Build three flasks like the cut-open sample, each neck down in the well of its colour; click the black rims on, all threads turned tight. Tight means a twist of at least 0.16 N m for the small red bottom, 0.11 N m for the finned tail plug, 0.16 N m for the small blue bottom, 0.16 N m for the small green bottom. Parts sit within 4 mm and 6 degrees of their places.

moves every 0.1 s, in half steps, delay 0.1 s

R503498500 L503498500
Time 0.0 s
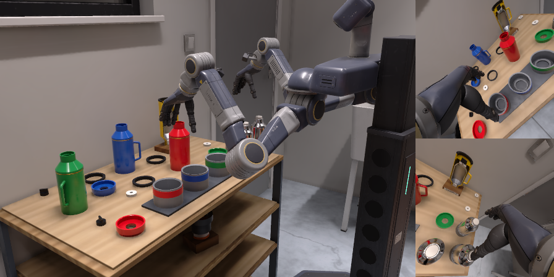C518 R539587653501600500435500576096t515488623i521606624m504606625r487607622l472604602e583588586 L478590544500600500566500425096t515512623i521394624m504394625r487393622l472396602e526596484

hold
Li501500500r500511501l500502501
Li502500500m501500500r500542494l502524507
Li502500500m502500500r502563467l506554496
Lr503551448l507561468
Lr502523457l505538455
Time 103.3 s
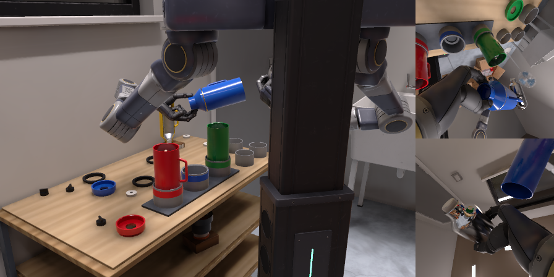C518 R563564594539446575408474530066t515506625i524586626m506587625r490543556l478541551e638577521 L485580581596473508473404502038t513480624i523428625m507426625r490457556l478458551e440574499

R505486486491490533500
R505486486491490533500
R504486488491488533500
R504486488492490536500
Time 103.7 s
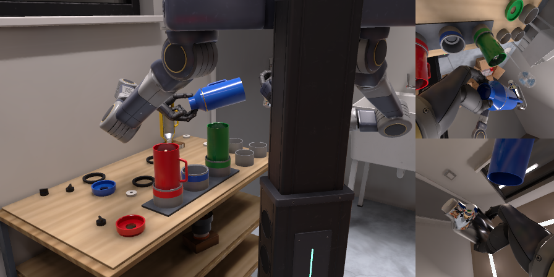C518 R563562592544461581414455525066t515506625i524586626m506587625r490543556l478541551e637579519 L485580581596473508473404502038t513480624i523428625m507426625r490457556l478458551e440574499

R504486488492490536500
R502488487493490534500
R504488488493490534500
R504488488493492534500 Lt508452478
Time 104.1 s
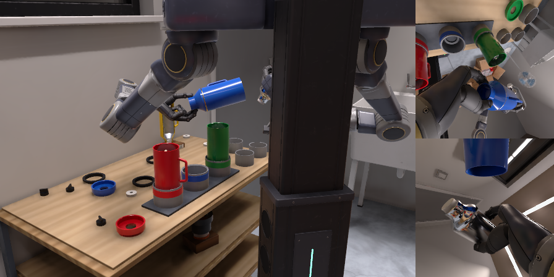C518 R564560589545481587429433522066t515506625i524586626m506587625r490543556l478541551e635582517 L485580581596473508473404502038t513480624i523428625m507426625r490457556l478458551e440574499

R504486488493492534500
R504488488495492535500
R504488491495492535500
R503490490495492535500
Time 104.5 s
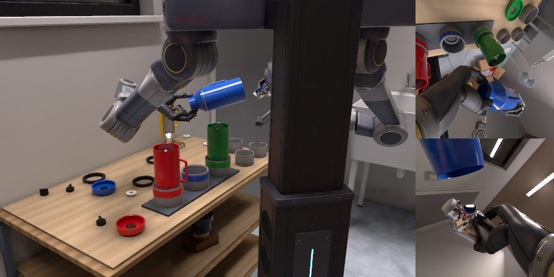C518 R564558587542498591448417522066t515506625i524586626m506587625r490543556l478541551e633585514 L485580581596473508473404502038t514480624i523428625m507426625r490457556l478458551e440574499

R503490490495494535500
R501492491496496534500
R500492493496496529500
R499496494498496520500
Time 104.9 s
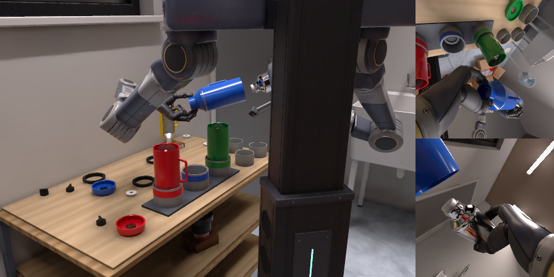C518 R564557586537512592471407524066t515506625i524586626m506587625r490543556l478541551e629589512 L485580581596473508473404502038t514481624i523428625m507427625r490457556l478458551e440574499

hold
hold
hold
R482508494
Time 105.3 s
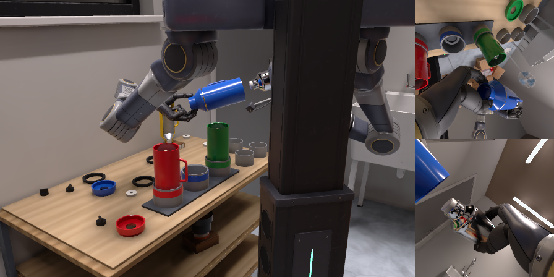C518 R564557586534516593479405524066t515506625i524586626m506587625r490543556l478541551e627590511 L485580581596473508473404502038t514481624i523428625m507427625r490457556l478458551e440574499

R459518493500500503500
R443522491
R435520491
R431520490
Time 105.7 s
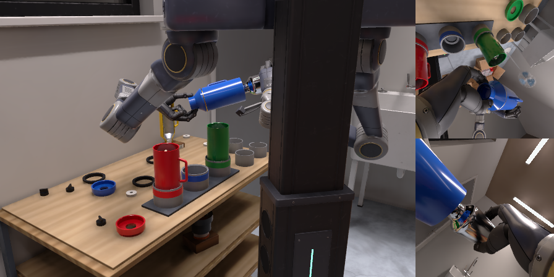C518 R554561585534517593480405524066t515506625i524586626m506587625r490543556l478541551e619593511 L485580581596473508473404502038t514481624i523428625m507427625r490457556l478458551e440574499

R434518490500500500500
R445514491
R456510493 Lt508452478i498526491
R465508495
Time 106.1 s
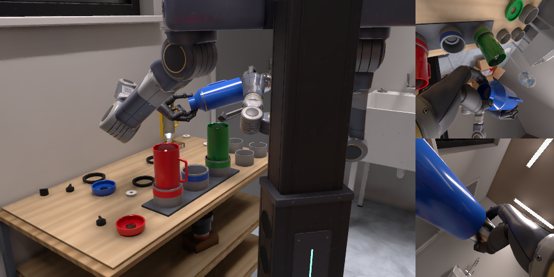C518 R540565583534517593480405524066t515506625i524586626m506587625r490543556l478541551e606596514 L485580581596473508473404502038t514481624i523428625m507427625r490457556l478458551e440574499

R475506494
R486502495
hold
hold
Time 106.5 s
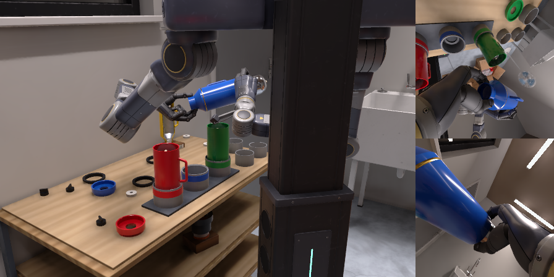C518 R535566583534517593480405524066t515506625i524586626m506587625r490543556l478541551e601595517 L485580581596473508473404502038t516481624i525428625m508427625r490457556l478458551e440574499

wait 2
Rt503539493i498480498m500479496
Rt501513500i499493500m500493500
Rt500499500i500501500m500501500
Rt500498500i500502500m500502500
Rt500498500i500504500m500504500
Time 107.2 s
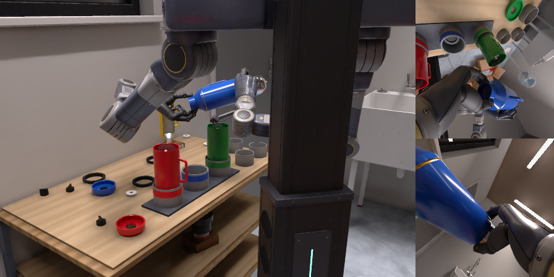C518 R535566583534517593480405524070t515503625i523587626m506588625r490543556l478541551e601595517 L485580581596473508473404502038t516481624i525428625m508427625r490457556l478458551e440574499

Rt500498500i500505500m500504500
Rt500490499i500512500m500511500r500498504l500500503 L502498497501500498500
Rt500485498i500512500m500516500r500499503l500499503
Rt500489498i500511498r500498507l501498506 L504496498
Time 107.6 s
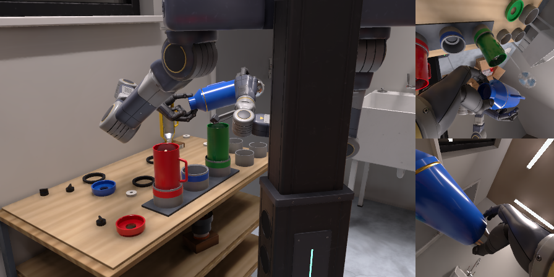C518 R535566583534517593480405524086t515496624i523598626m506597626r490542558l478541552e601595518 L485580581596474508473404502038t517481624i525428625m508427625r490457556l478458551e440574499

Rr500499504
Rr500500504l500500503
Ri500502500r500500502l500500502
Rr500500502
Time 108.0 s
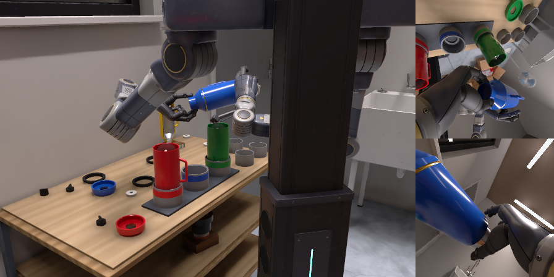C518 R535566583534517593480405524096t515488623i523605624m507606625r490541563l479539557e601595518 L485580581596474508473404502038t517481624i525428625m508427625r490457556l478458551e440574499

hold
Rr500500502l501500501
Rr500499501
Rr500499501
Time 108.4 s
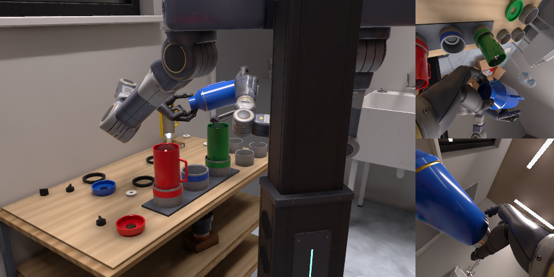C518 R535566583534517593480405524096t515488623i524606624m507607625r490541565l479539559e601595518 L485580581596474508473404502038t517481624i525428625m508427625r490457556l478458551e440574499

hold
hold
hold
hold
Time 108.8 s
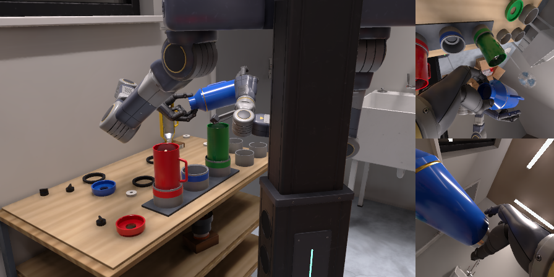C518 R535566583534517593480405524096t515488623i524606624m507607625r490540566l479539559e601595518 L485580581596474508473404502038t517481624i525428625m508427625r490457556l478458551e440574499

hold
hold
hold
hold
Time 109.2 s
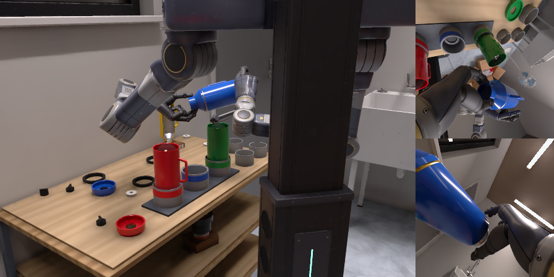C518 R535566583534517593480405524096t515488623i524606624m507607625r490540566l479539559e601595518 L485580581596474508473404502038t517481624i525428625m508427625r490457556l478458551e440574499

hold
hold
hold
hold
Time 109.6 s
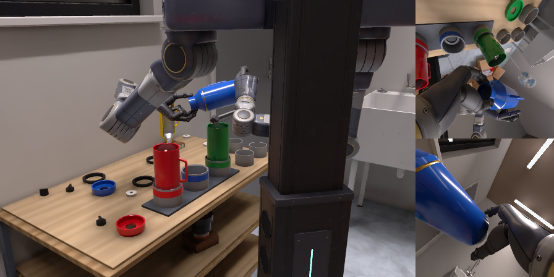C518 R535566583534517593480405524096t515488623i524606624m507607625r490540566l479539559e601595518 L485580581596474508473404502038t517481624i525428625m508427625r490457556l478458551e440574499

hold
hold
hold
R504500498
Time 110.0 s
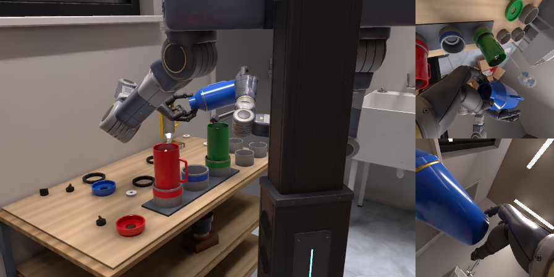C518 R535566583534517593480405524096t515488623i524606624m507607625r490540566l479539559e601595518 L485580581596474508473404502038t517481624i525428625m508427625r490457556l478458551e440574499

hold
hold
hold
hold
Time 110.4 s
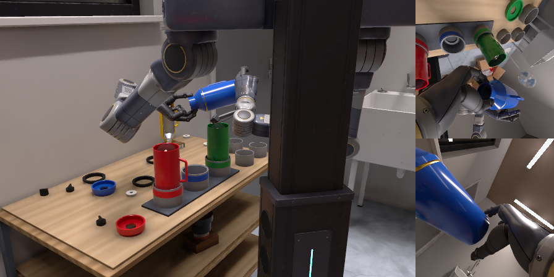C518 R535567583534517593480405524096t515488623i524606624m507607625r490540566l479539559e601595517 L485580581596474508473404502038t517481624i525428625m508427625r490457556l478458551e440574499

hold
R502500501497490500500
R500502503496478499500
R500502503494476498500
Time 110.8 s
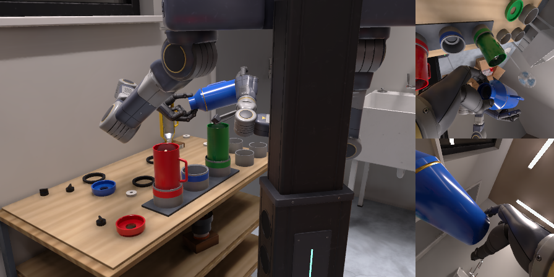C518 R534567584529518594479405525096t515488623i524606624m507607625r490540566l479539559e602595516 L485580581596473508473404502038t517481624i525428625m508427625r490457556l478458551e440574499

R496502502494478498500
R484504498497484500500
R469508495500492500500
R451512492500496500500
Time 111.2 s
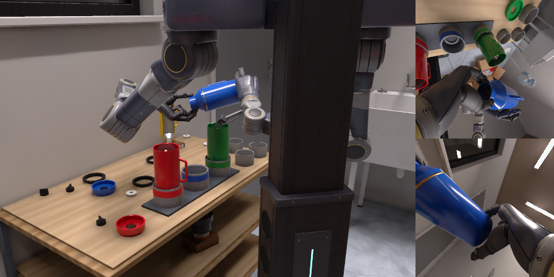C518 R531568584515521597475406524096t515488623i524606624m507607625r490540566l479539559e608596514 L485580581596474508473404502038t517481624i525428625m508427625r490457556l478458551e440574499

R439514489
R441512490
R453510491
R477504494
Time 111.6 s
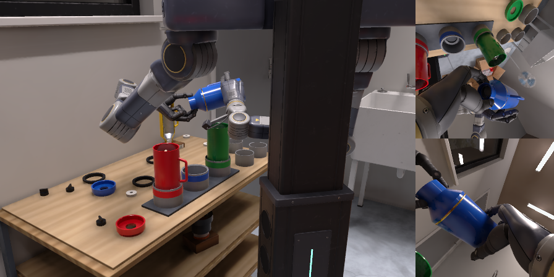C518 R518571583514521597474406524096t515488623i524606624m507607625r490540566l479539559e598594519 L485580581596473508473404502038t517481624i525428625m508427625r490457556l478458551e440574499

R497500498
hold
hold
R502498497
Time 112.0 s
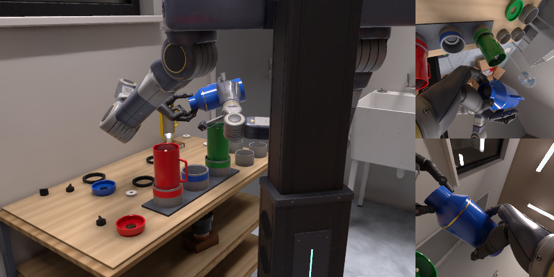C518 R516572582514521597474406524096t515488623i524606624m507607625r490540566l479539559e595594521 L485580581596473508473404502038t517481624i525428625m508427625r490457556l478458551e440574499

Rt500511502i500492501m500495500
hold
Ri500493501
Rt500505500i500495500m500495500
Rt500499500i500495500
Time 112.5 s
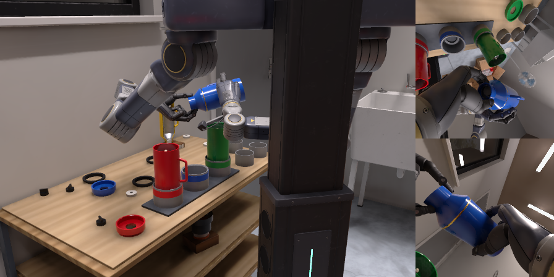C518 R516572582514521597474406524088t515497625i523598625m506602625r490540566l479539559e595594521 L485580581596473508473404502038t517481624i525428625m508427625r490457556l478458551e440574499

Ri500501500m500495500
Rm500495500
Rm500495500
Rm500495500
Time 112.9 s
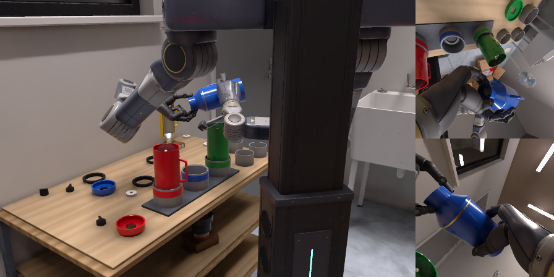C518 R516572582514521597474406524086t515496624i523597625m506596625r490540566l479539559e595594521 L485580581596473508473404502038t517481624i525428625m508427625r490457556l478458551e440574499

Rm500500499
Rt500512502i500495501m500495500r500500499
Rt501526501i499488501m500489499r500500497l500500498
Rt502538498i499482501m500482498
Rt502536498m500481498r500500497l501500497
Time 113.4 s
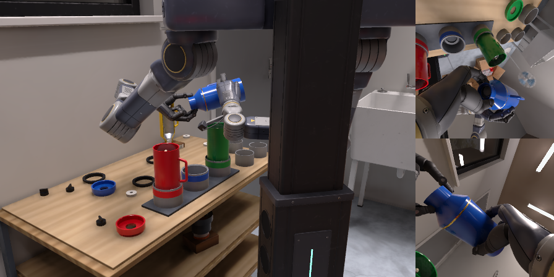C518 R516572582514521597474406524081t515499625i523595626m506594625r490540565l479539559e595594521 L485580581596473508473404502038t517481624i525428625m508427625r490457556l478458551e440574499

Ri499483501m499480498r500500497
Rr500500497l501501498
Rr500500497l500500498
Rm500481498r500500497l500500498
hold
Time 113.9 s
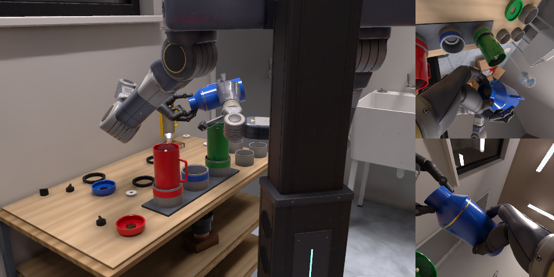C518 R516572582514521597474406524079t515500625i523594626m506593625r490540560l479540555e595594521 L485580581596473508473404502038t517481624i525428625m508427625r490457556l478458551e440574499

Rr500501498l500501498
hold
Lt502468491i497516496m498515496
Rr499501499l500501499 Lt500494499i499503499m500503499
Lt500501500i500499500m500499500
L502498497500500500500t500502500i500498500m501498500
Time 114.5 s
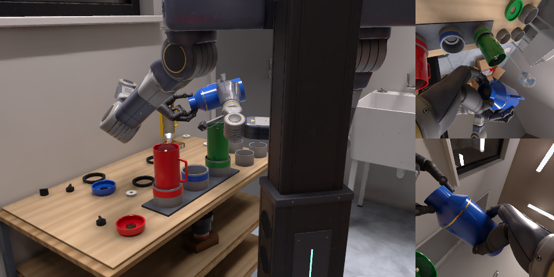C518 R516572582514521597474406524079t515500625i523594626m507593625r490541557l478541552e595594521 L485580581596473508473404502040t517482625i525427625m508426626r490457556l478458551e440574499

Rt501535498r500501499l500501499 Lt500503500i500497500m500497500
Lt500506499i500495500m500494500r500501501l500501501
Lt499512499i499486499m499485499r500501504
Lt499511500i499486500m499487500l501502505
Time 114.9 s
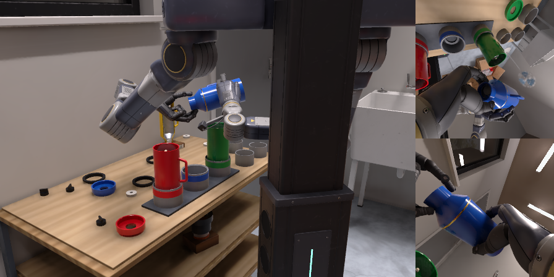C518 R516572582514521597474406524079t515499625i523594626m507593625r490542556l478542551e595594521 L485580581596473508473404502048t517486624i525424625m508422626r490458556l478458551e440574499

Lt499507500i499492500m499494500r500501507l500501503
Lt499502500i499498500m499500500l501501506
Lt499499500r500501505
Lr500500502l501501504
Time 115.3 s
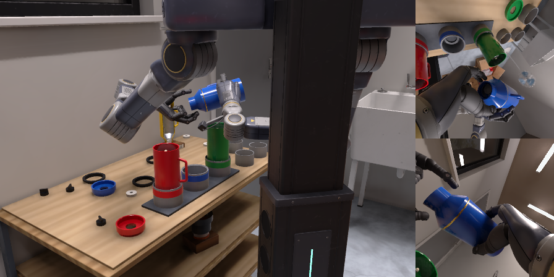C518 R516572582514521597474407524079t515499625i524594626m507593625r490542556l478542551e595594521 L485580581596473508473404502069t515496624i524411625m507411625r490459564l479460557e440574499

L492502497r500500501
L463510493
L446512493502502501500
L457508494505506506500
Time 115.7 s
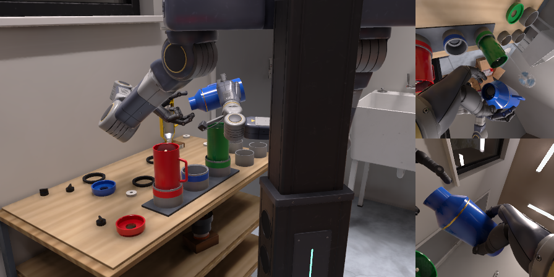C518 R516572582514521597474406524079t515499625i524594626m507593625r490542556l478542551e595594521 L479582580596473508473404502068t515495624i524411625m507411625r490460566l479461559e440574499

R501498498501500496500 L475502494511510513500
R502496497502502484500 L483498490516514519500
R503492495504502473500 L485496487521518522500
R499494494506502467500 L484494484523518523500
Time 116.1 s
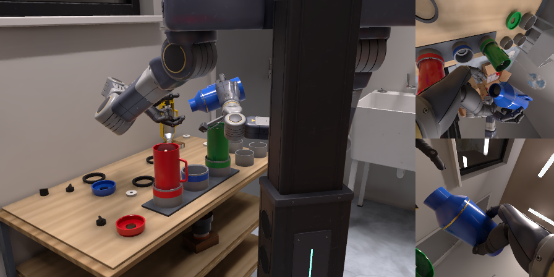C518 R516571582517519597466409524079t515499625i524594626m507593625r490542556l478542551e595594521 L473583579599483497483402494068t515495624i524411625m507411625r490460566l479461559e437569501

R497496493504502466500 L482492480523518523500e480474501
R496496492504502463500 L481490479521520525500
R497496490504502463500 L482490477521520525500
R497498490504502466500e509496509 L484490474523520523500
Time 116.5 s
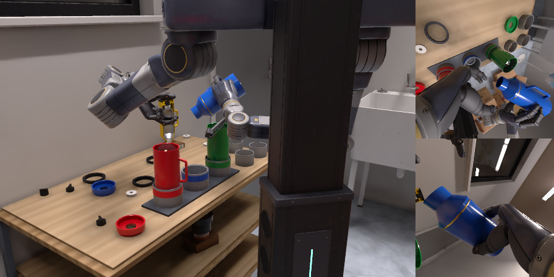C518 R515571581522510597442421522079t515499625i524594626m507593625r490542556l478542551e598594521 L468582574598503481499402478068t515495624i524411625m507411625r490460566l479461559e433564501

R497500490504502466500 L484490471524520522500
R494502488505500465500 L484488471523520523500
R492504487504500463500t503535498m499481498r500501499 L484488471523520523500
R492504487503500465500 L485490470523520523500e479478475
